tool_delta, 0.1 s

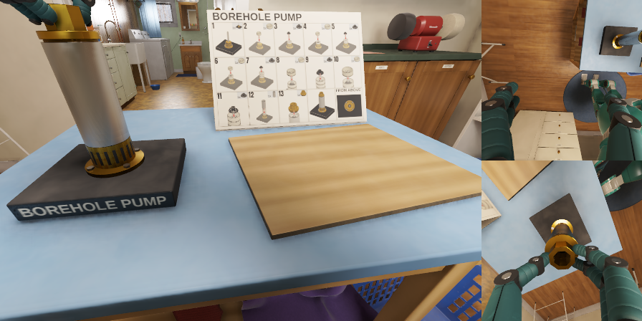R -202 -27 285, -1 100 0, -31 0 -95, 30, tips 0 -24 145, 12 24 147, -12 21 146. L -536 -284 82, 0 100 0, 99 0 13, 126, tips 0 75 145, 12 -74 147, -12 -74 147. Base. Head -8 31. Camera 208, 0 52 86, 100 0 0

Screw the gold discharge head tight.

R501500500500500557485t500519492i500483495m500487496 L500500500 B500500500
